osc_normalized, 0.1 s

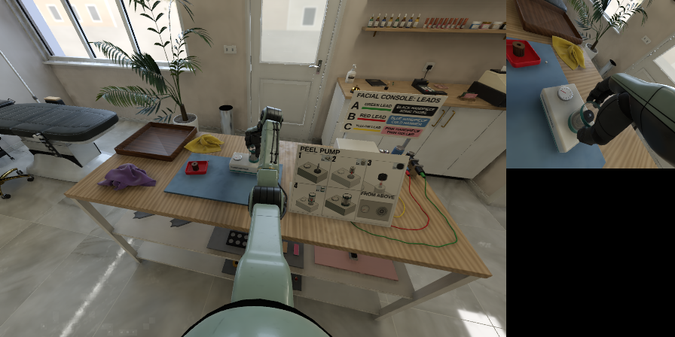R 875 34 143, 0 -1 -100, 89 45 0, 63, tips 19 15 149, 31 97 150, 8 97 150, -13 48 80. Camera 114 3 691, 75 3 -66, 4 -100 0

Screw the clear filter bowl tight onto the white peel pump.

[0.001, 0.000, -0.002, 0.005, -0.003, 0.168, -0.09, 0.000, 0.000, 0.000, 0.000, 0.000, 0.000, 0.000, 0.000, 0.000, 0.000, 0.000, 0.000]
